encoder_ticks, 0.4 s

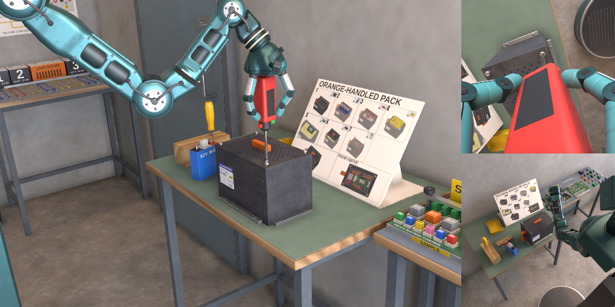R joints 16 38 100 -20 -101 -159, 551 -171 300, 1 0 -100, -69 73 -1, 42, tips 0 -27 151, 31 18 152, -22 13 151. Torso joints 822. Base. Camera -76 -1143 630, 44 83 -35, 87 -49 -7
2227,2481,3182,1824,899,234,42,0,-27,151,31,18,152,-22,13,151,822,0,0,2048

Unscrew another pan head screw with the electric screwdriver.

2228,2473,3167,1827,913,239,27,0,2,136,-12,-2,128,16,-1,126,822,0,0,2048
